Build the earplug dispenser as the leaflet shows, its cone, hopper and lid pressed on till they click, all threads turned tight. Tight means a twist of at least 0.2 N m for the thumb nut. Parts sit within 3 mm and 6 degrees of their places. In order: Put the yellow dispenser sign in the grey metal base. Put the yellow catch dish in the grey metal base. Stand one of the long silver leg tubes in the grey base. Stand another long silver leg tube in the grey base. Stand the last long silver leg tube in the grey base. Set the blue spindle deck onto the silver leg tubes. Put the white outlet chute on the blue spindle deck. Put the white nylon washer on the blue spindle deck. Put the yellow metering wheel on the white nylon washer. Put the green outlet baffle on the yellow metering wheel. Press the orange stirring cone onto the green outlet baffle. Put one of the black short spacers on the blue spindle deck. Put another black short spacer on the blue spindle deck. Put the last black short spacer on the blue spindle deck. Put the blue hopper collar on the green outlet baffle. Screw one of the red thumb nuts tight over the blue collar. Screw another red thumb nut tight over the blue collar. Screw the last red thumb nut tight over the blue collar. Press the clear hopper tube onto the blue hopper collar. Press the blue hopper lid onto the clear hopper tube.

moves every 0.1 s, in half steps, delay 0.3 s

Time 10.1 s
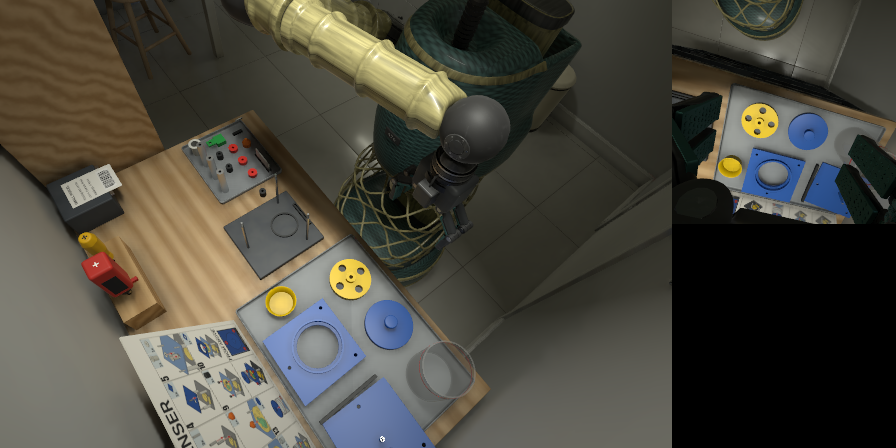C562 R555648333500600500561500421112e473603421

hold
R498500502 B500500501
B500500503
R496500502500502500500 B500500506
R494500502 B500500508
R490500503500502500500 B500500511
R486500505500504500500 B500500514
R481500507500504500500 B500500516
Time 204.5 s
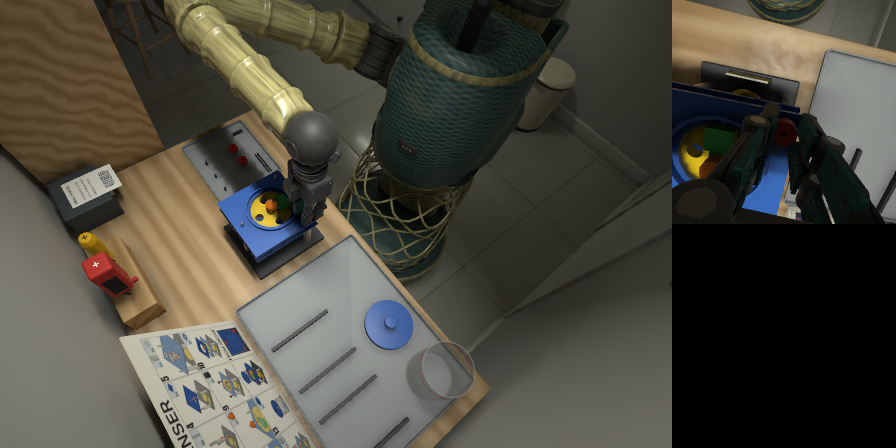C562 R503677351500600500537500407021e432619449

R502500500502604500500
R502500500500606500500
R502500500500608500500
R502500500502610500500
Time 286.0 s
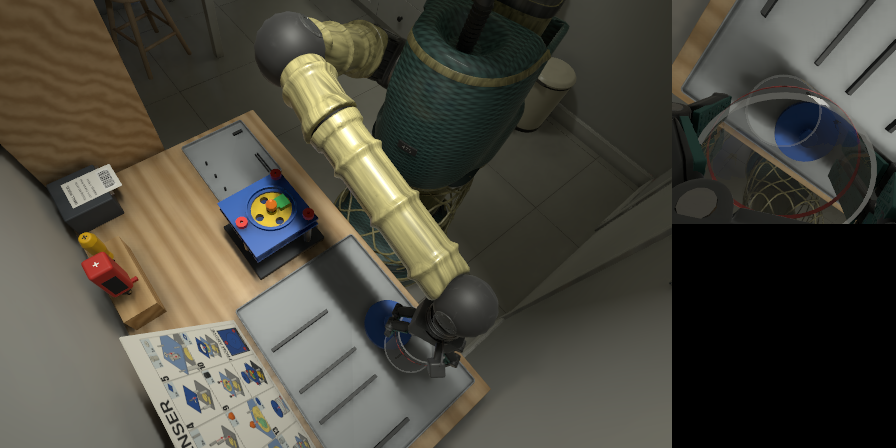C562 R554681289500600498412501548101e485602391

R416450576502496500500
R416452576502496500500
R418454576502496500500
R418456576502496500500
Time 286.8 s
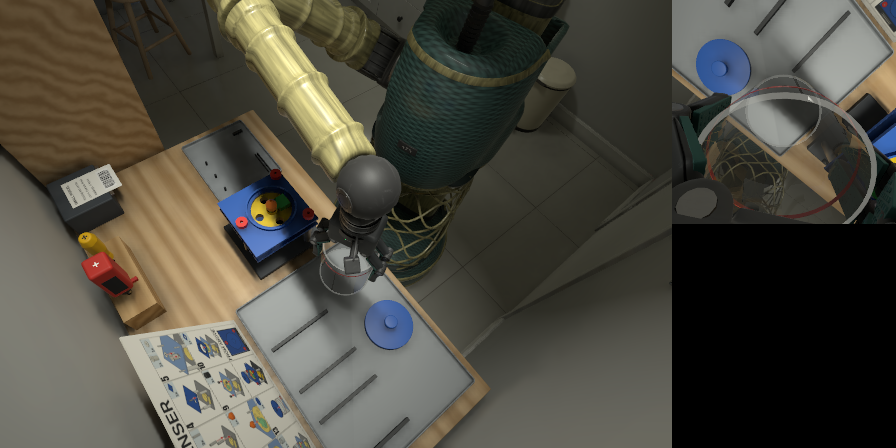C562 R518661322500600499409501542101e457595431

R419480574502496502500
R419488574502496502500
R421498573502496500500
R434510559e463532570
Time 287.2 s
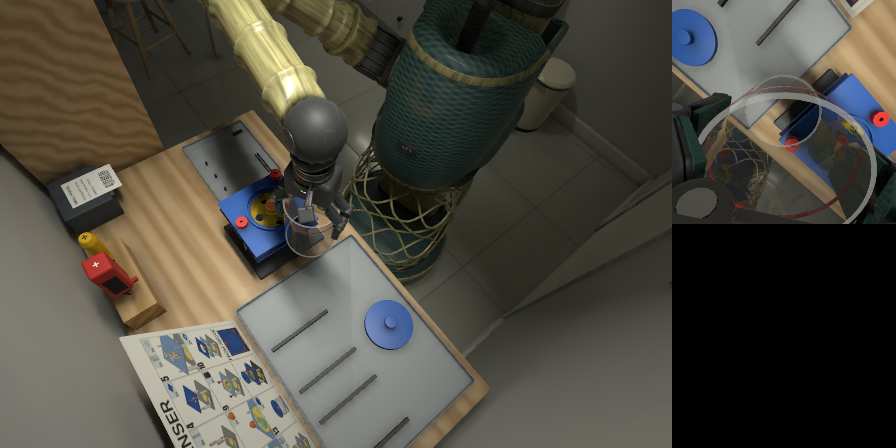C562 R499654339501600499408501540101e446597451

R453518543502498500500e471530546
R477524520
R494526506
R500526500
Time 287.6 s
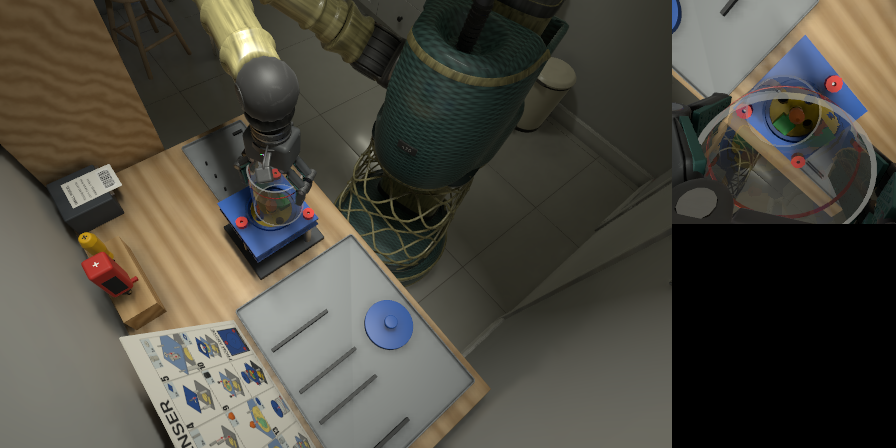C562 R484655354501600499407501538101e438603467

R500524498
R500514500
R502504500
hold
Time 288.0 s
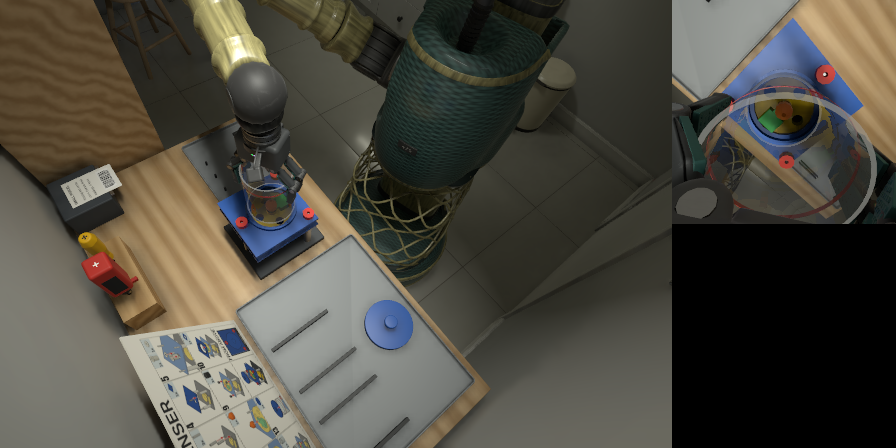C562 R482661355500600500407500537101e437605467

hold
R500504498
R500508498
R500506498
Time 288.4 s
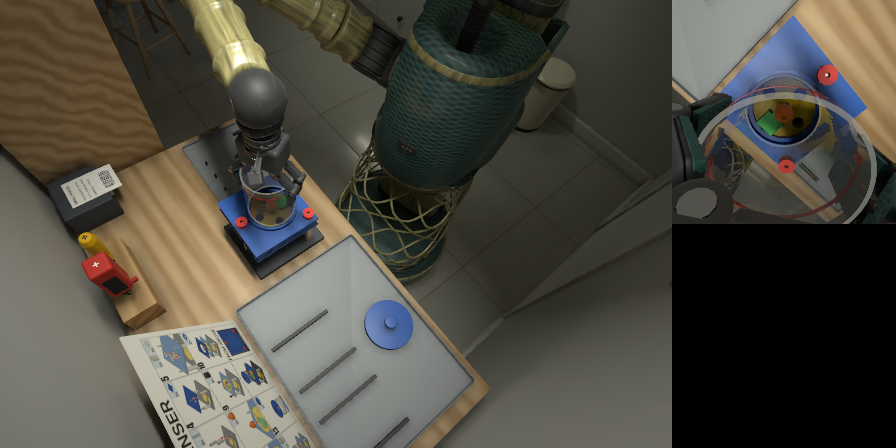C562 R482662355500600500407500537101e437605467

R500502498
hold
hold
R502500500
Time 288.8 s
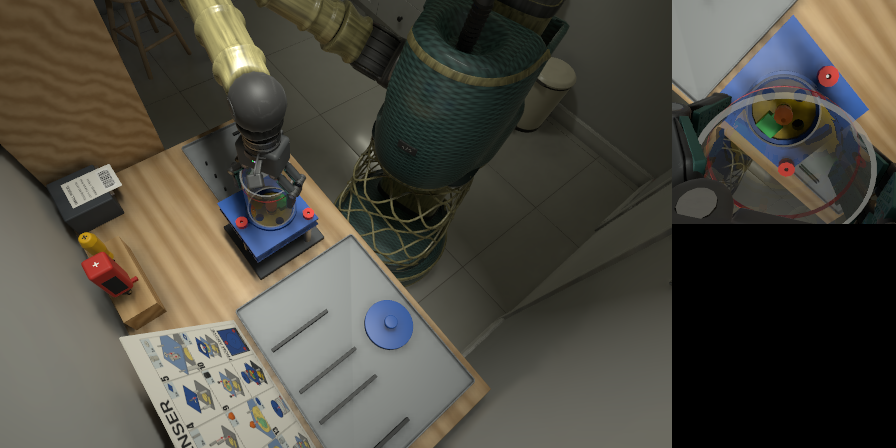C562 R482663355500600500407500537101e437606467

R502500502
hold
R500500500
hold
R500502498
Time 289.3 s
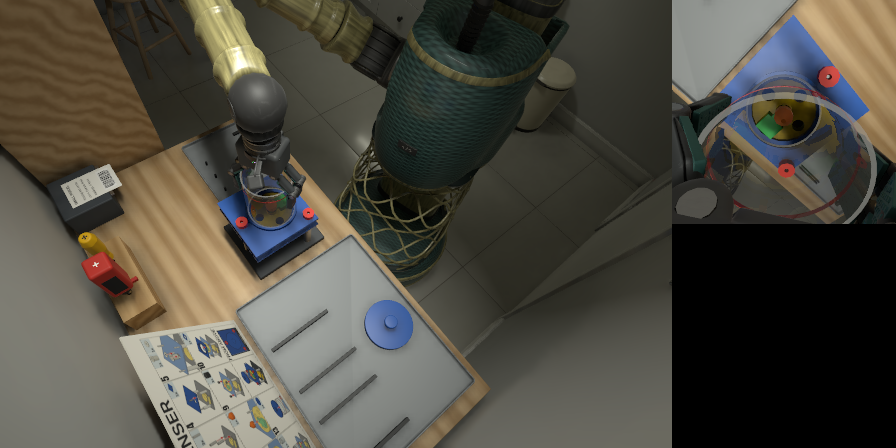C562 R482664355500600500407500537101e437606467

hold
hold
R502498500
hold
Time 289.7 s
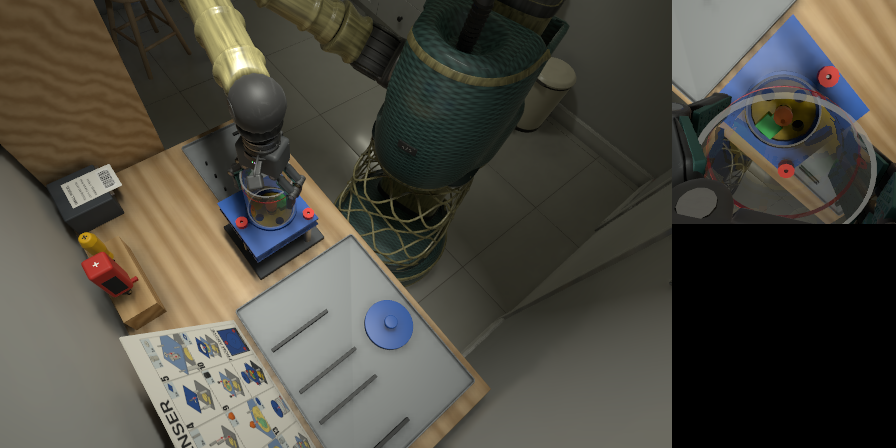C562 R482664355500600500407500537101e436606467

hold
R500502500
R500508500
R502514500
R502520500
R502524500
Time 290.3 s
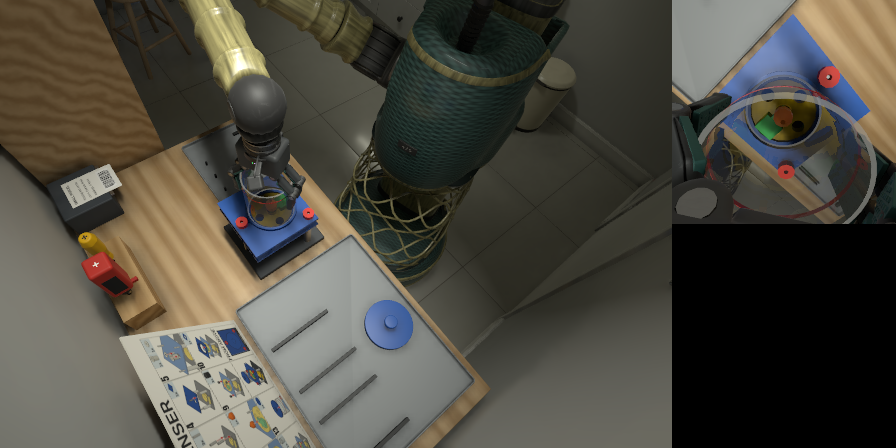C562 R482665355500600500407500537101e436606467

R500526500
hold
hold
R500528498
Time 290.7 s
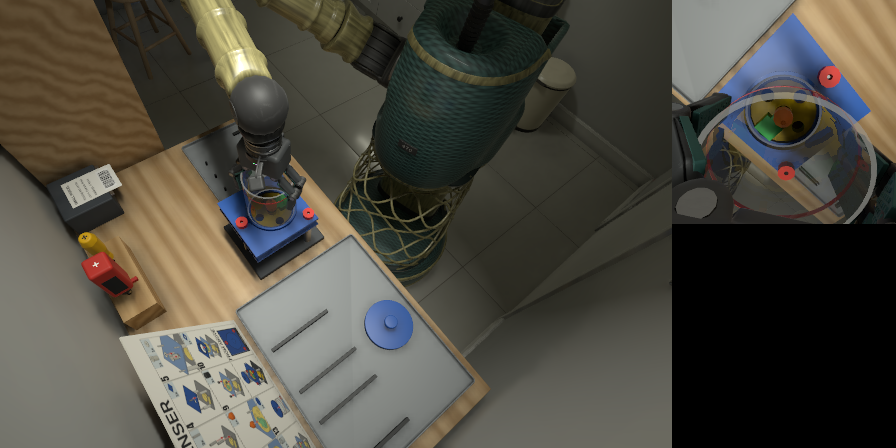C562 R482665355500600500407500537101e436606467

R500532498
R500532498
R500532498
hold
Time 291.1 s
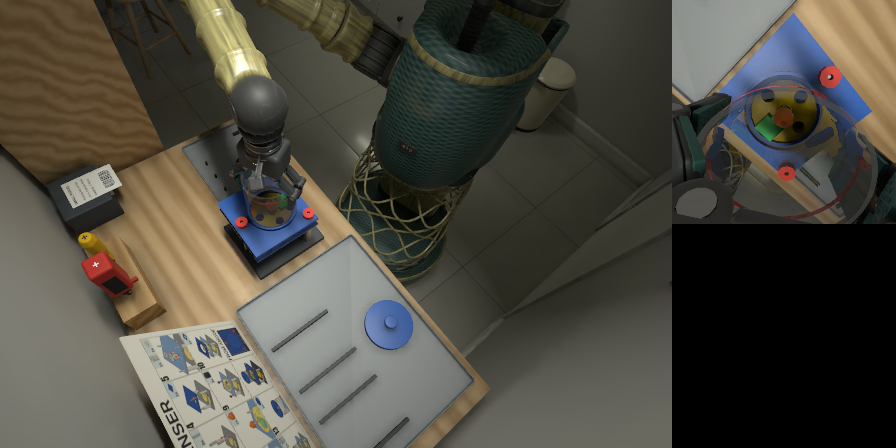C562 R482666355500600499407500537102e436606467

R500528498
hold
hold
R500518498
R500508498
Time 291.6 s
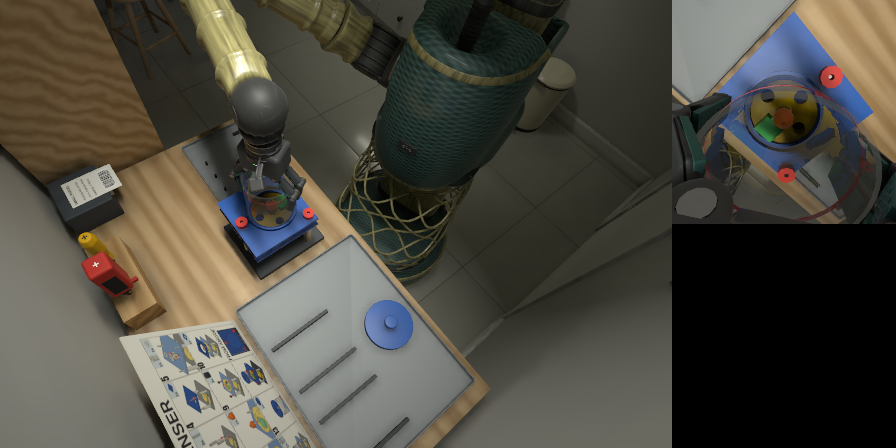C562 R482666355500600499407500537101e436606467

R500502498
R500496498
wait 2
R500498498
R500500498500500500511
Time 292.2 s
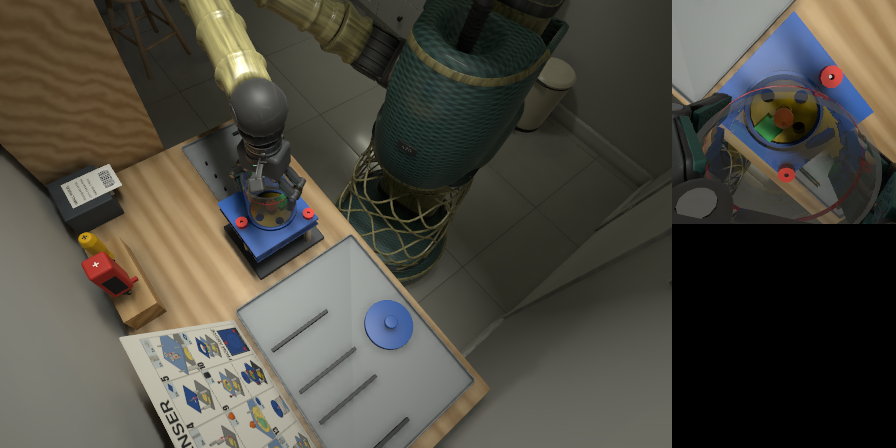C562 R482666355500600500407500537101e436606467

hold
hold
hold
hold
hold
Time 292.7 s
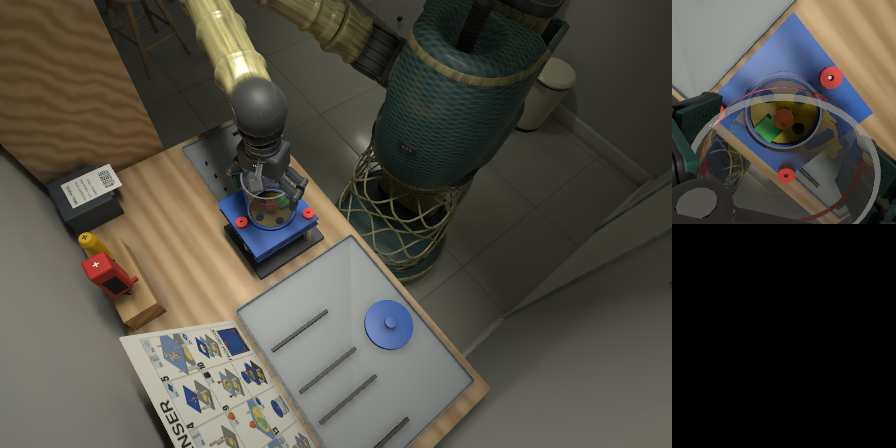C562 R482666355500600500407500537112e436606467

R500482500
R500462500
R502446500
R502442500e510486501
R502440498
R504444496
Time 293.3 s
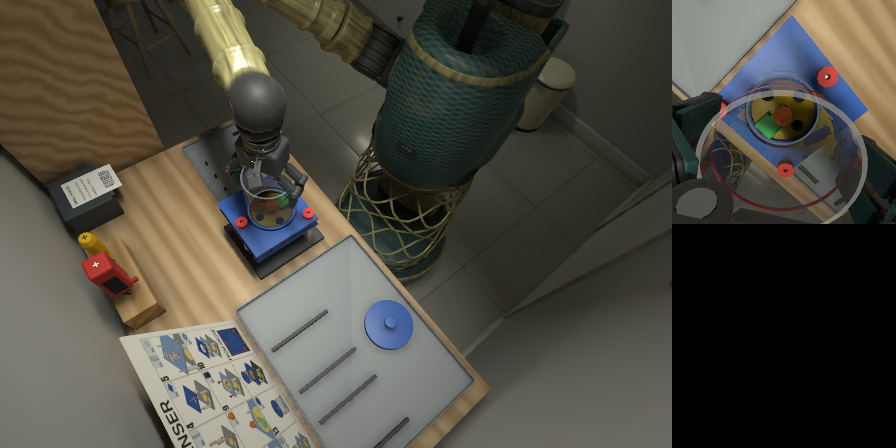C562 R482661355500600500407500537112e438604467

R521452483500494500500
R540466467500488500460
R562480452502484500460
R574492443500482500460
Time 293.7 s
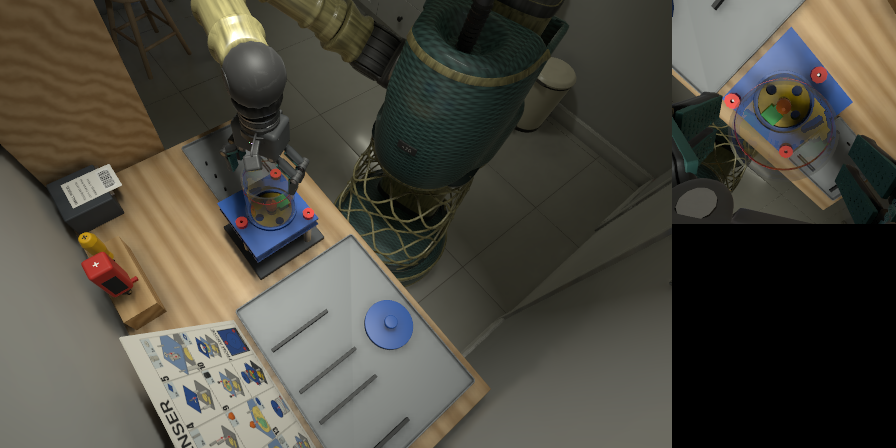C562 R483648354500600499407500537112e441600466

R578506439500480500460e530488420
R576522439500480500468e528498418
R576538439500480500500e528502418
R576552439498480500500
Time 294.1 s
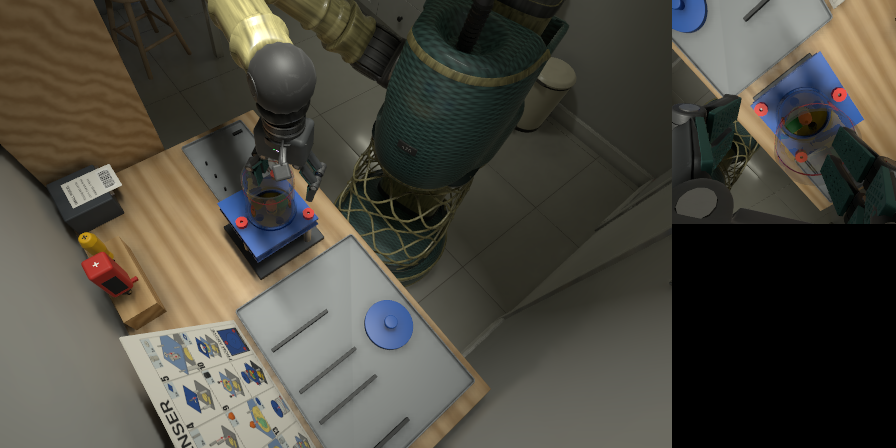C562 R497644343500600500403500524061e448595451

R576564439498480500500
R576574439498480500500
R576580439498480500500
R576582439500480500500
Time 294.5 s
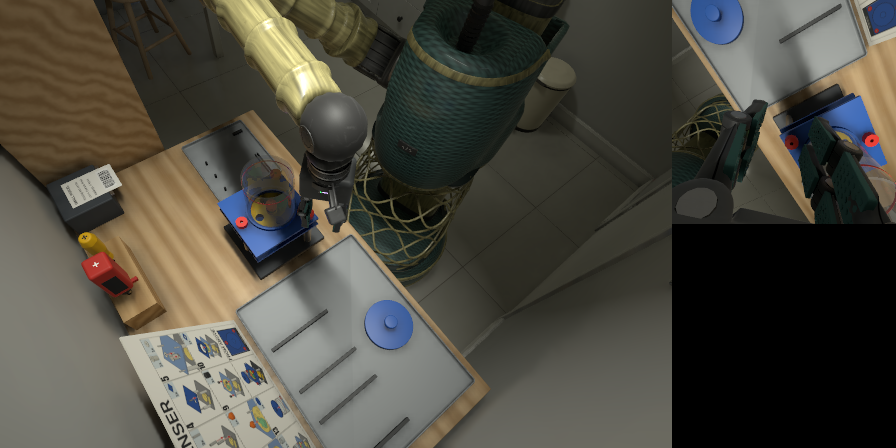C562 R513653330500600500400500509044e454596432

R578584439500480498500
R577586437498480498500
R576586439498480500500
R574582441498482500500
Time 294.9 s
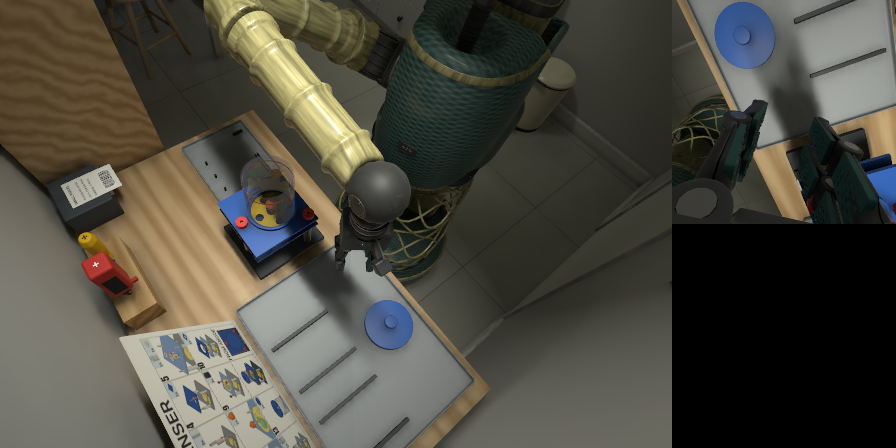C562 R530671316499600501400499494044e463602411

R566576450498484500500
R549568461498486500500
R526556478
R507544492
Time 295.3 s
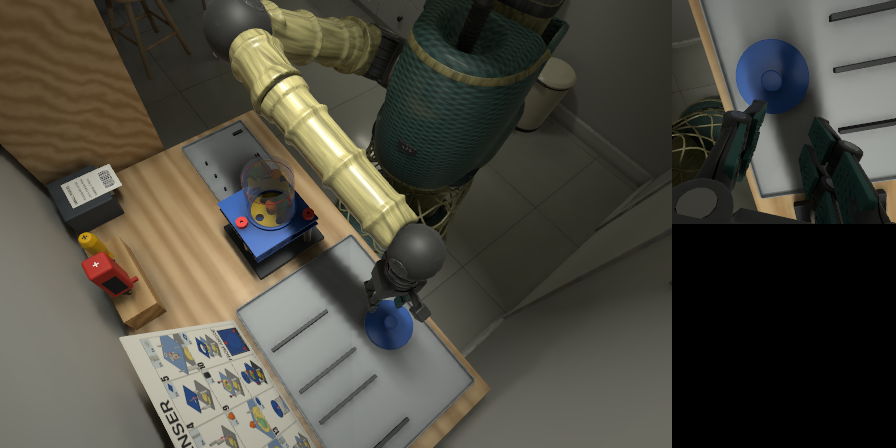C562 R547689303500600501402500479044e473611393

R498522500
R498506502
hold
hold
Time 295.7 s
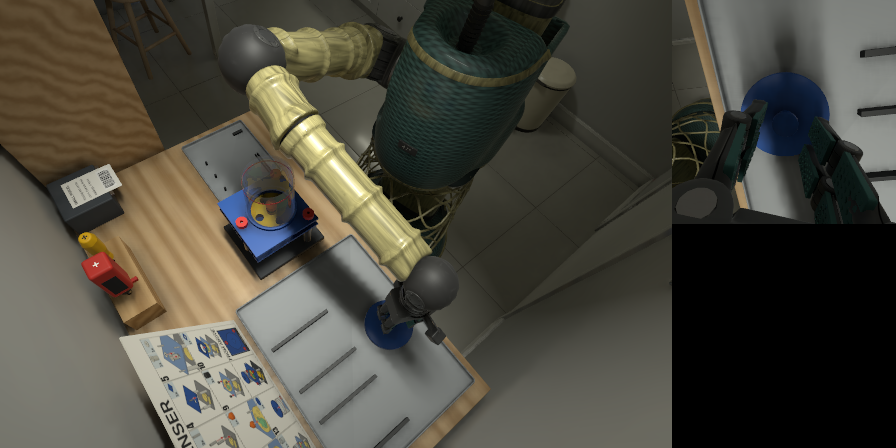C562 R552700299499600500403500475044e475616388

hold
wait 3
R498510500
R498524500
R498536500
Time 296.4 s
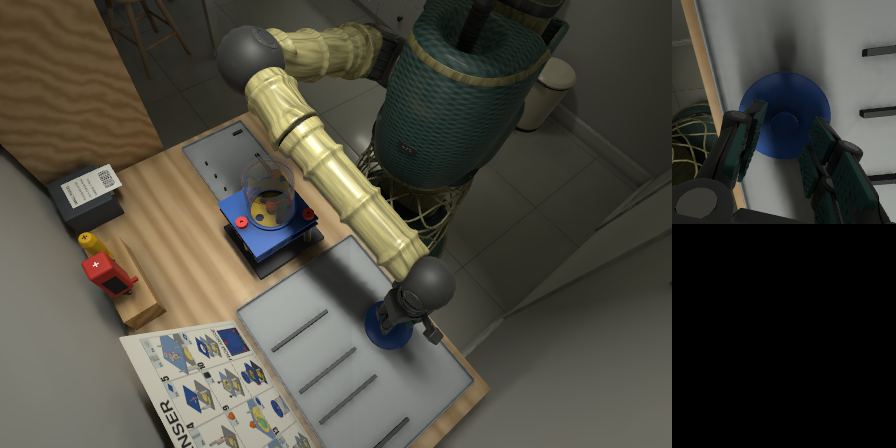C562 R552701299500600500403500475044e475616388

R500538500
R500528500
R500516500
hold
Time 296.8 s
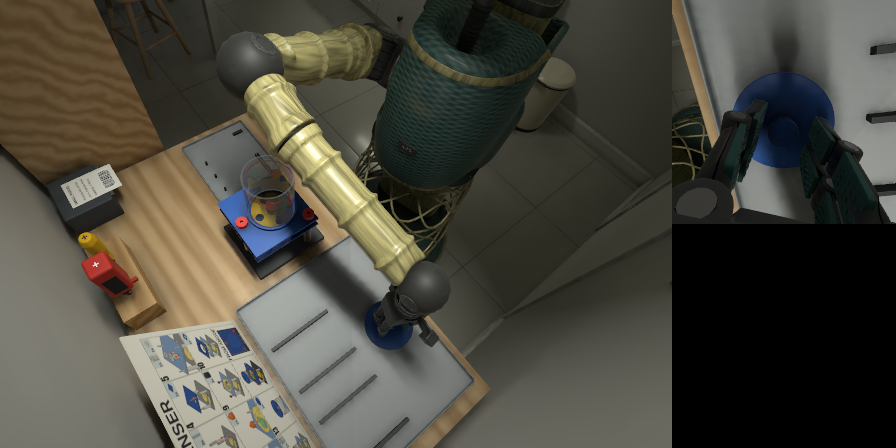C562 R551707299500600500403500475044e474619387

hold
R502500500500500500460
R502500500500500500460
R500500500500500500461
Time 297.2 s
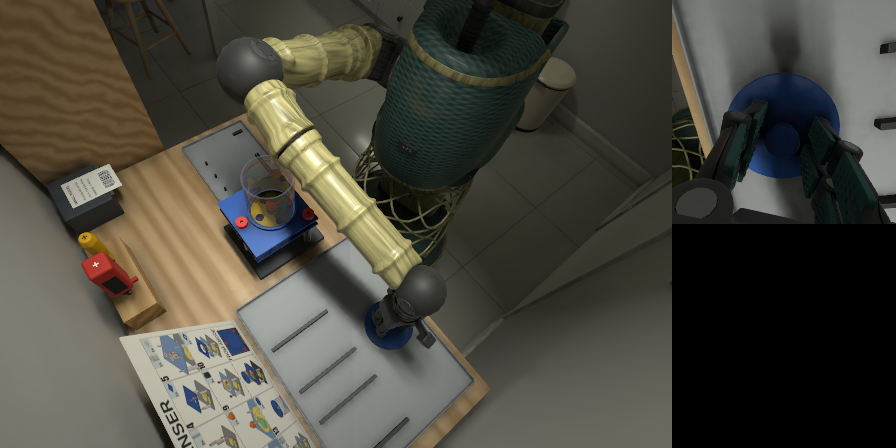C562 R551710299500600500403500475044e474619386

hold
hold
hold
hold
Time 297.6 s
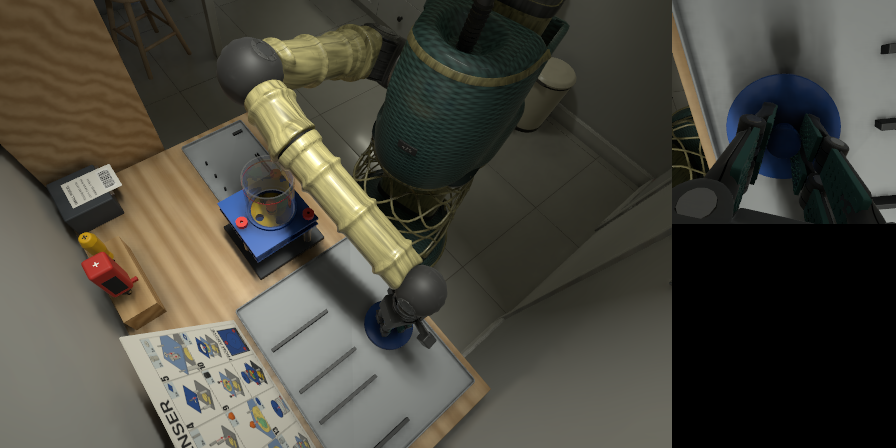C562 R551710299500600500403500475026e474620386

hold
R500482500
R500460502
R491442509
R479434517
R466424526
R457416537
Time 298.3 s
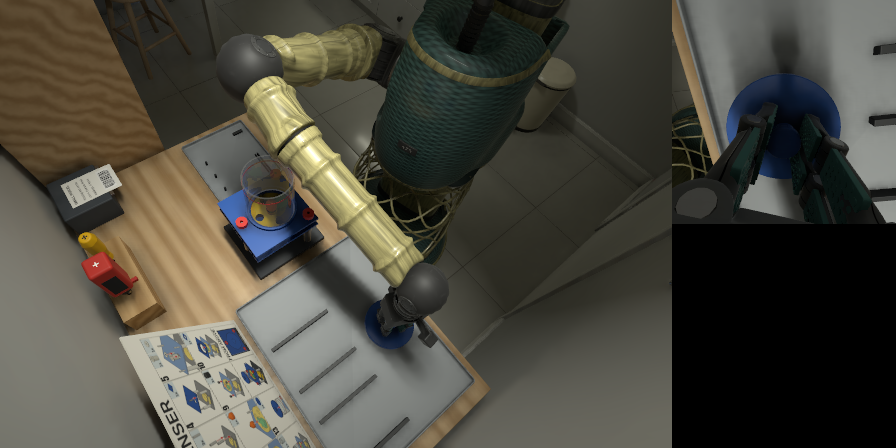C562 R551704300500600500403500475026e474616389

R445410546e455470567
R434408553e448472577
R428408555e452470581
R430406555502498500500e458470581
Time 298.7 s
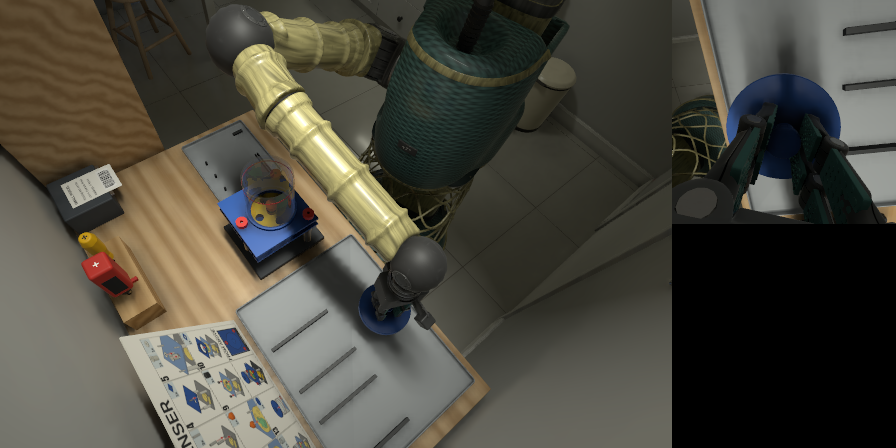C562 R543687306500600500403500475026e466609401

R432406557
R430410557
R428416555
R430422555
